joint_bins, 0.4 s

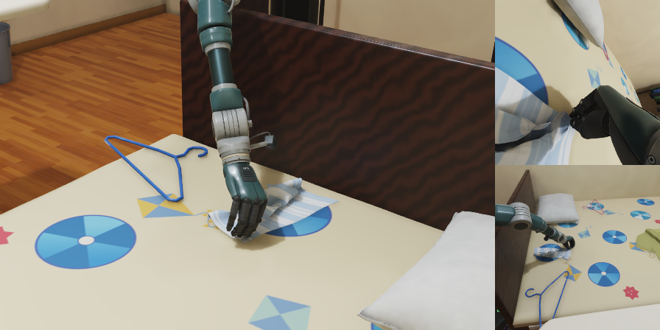R joints 70 22 -140 39 -41 -2 149, 703 -251 25, 17 -20 -97, 91 41 7, 0, tips 15 43 123, 22 52 126, 3 51 125, -13 51 122, -28 52 109. Torso joints 514. Camera 1916 -428 805, -88 13 -46, 14 99 2

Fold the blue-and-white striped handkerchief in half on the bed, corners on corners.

119 125 138 123 149 107 107 59 127 113 132 128 138 129 128 136 129 128 134 128 129 134 128 128
